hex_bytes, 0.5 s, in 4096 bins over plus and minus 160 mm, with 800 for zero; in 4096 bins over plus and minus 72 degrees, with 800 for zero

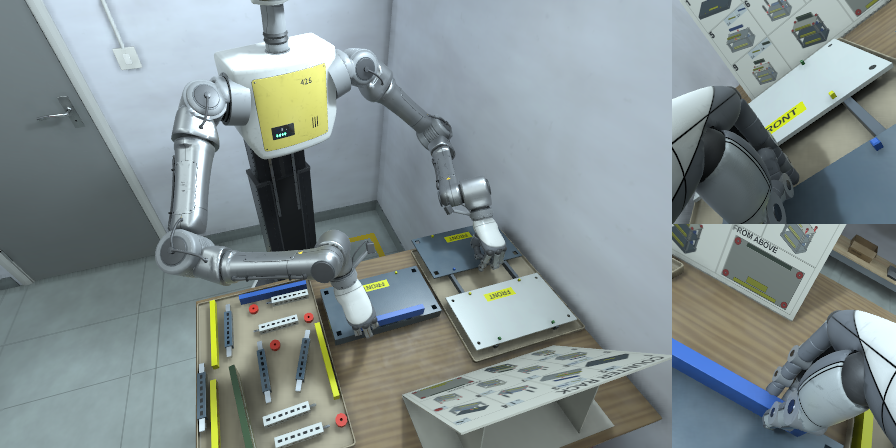R 62 801 448, 16 97 17, 33 11 -94, 9, tips 16 35 137, 25 60 136, 6 60 136, -11 44 71. L 418 839 644, 5 98 -20, -27 21 94, 0, tips 22 -47 87, 19 -50 134, 7 -47 80, -11 -44 71. Base. Camera 871, -2 71 71, 100 2 0

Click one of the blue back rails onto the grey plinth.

7FC7EC818800800800FFF8008008008008008008008008008008008007FB7FF804800800800FFF800800800800800800800800800800800800800800800
